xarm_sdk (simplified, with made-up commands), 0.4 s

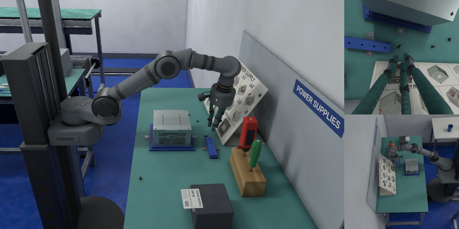R 649 -21 56, -8 17 -98, -79 58 17, 21. Base. Camera 400 -1067 688, 5 87 -48, 100 -4 3
arm.set_servo_cartesian([649.4, -21.4, 55.7, 170.3, 5.0, -127.3])
arm.set_gripper_position(142)
base.move(0.0, 0.0, 0.0)

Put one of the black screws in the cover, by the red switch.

arm.set_servo_cartesian([640.3, -26.5, 54.5, 174.4, 0.0, -155.4])
base.move(-0.1, 0.0, 0.0)
